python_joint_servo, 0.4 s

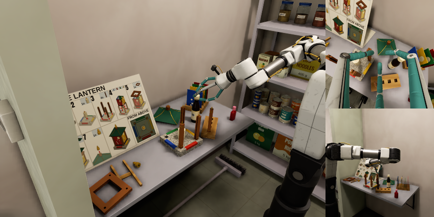R joints 86 56 -112 135 20 -61 -167, 587 -108 249, 71 22 -67, 8 -97 -23, 41, tips 0 -27 199, 23 13 199, -23 14 200. Torso joints 523. Base. Camera -107 768 808, 64 -58 -50, -67 -75 1
arm.servo_j([1.496, 0.985, -1.946, 2.358, 0.342, -1.069, -2.908])
arm.gripper.move(0.041)
arm.move_thumb(0.000, -0.027, 0.199)
arm.move_index(0.023, 0.013, 0.199)
arm.move_middle(-0.023, 0.014, 0.200)
torso.move(0.523)
base.move(0.000, 0.000, 0.000)

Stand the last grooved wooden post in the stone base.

arm.servo_j([1.516, 1.254, -2.173, 2.340, -0.102, -0.649, -3.031])
arm.move_thumb(0.000, -0.028, 0.200)
arm.move_index(0.023, 0.014, 0.199)
arm.move_middle(-0.023, 0.013, 0.200)
